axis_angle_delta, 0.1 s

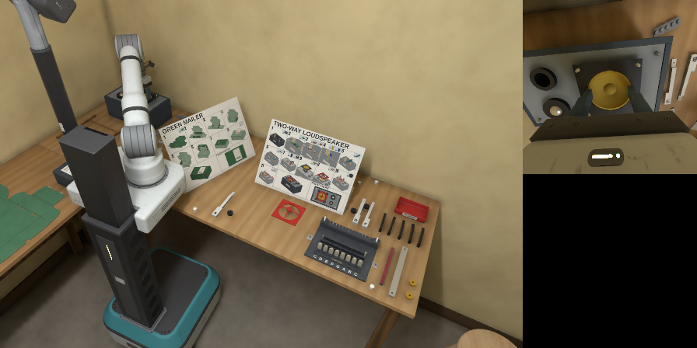R 595 423 941, -1 0 -100, -9 -100 1, 65. Base. Camera -755 -782 2012, 68 26 -68, 40 -92 5

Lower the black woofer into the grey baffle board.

position: 0.0 0.0 -0.8; rotation: 0.23 -0.73 -0.65 0.1; gripper: 6.9
base: 0.0 0.0 0.0
